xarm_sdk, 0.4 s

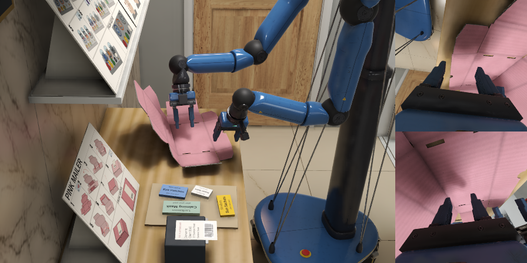R 584 8 59, -3 46 -89, -100 1 4, 45. L 445 99 51, 15 -40 -90, 99 5 14, 70. Base. Camera 794 1629 1061, -13 -83 -53, -99 15 1
right.set_servo_cartesian([584.2, 8.4, 59.2, 177.5, 27.2, -91.8])
right.set_gripper_position(407)
left.set_servo_cartesian([444.9, 99.0, 50.6, 171.2, 23.8, 89.2])
left.set_gripper_position(636)
base.move(0.0, 0.0, 0.0)

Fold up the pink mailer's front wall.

right.set_servo_cartesian([586.0, 25.2, 32.7, 180.1, 22.1, -86.7])
left.set_servo_cartesian([444.5, 98.2, 39.8, 171.2, 24.0, 89.2])
base.move(0.0, 0.2, 0.0)
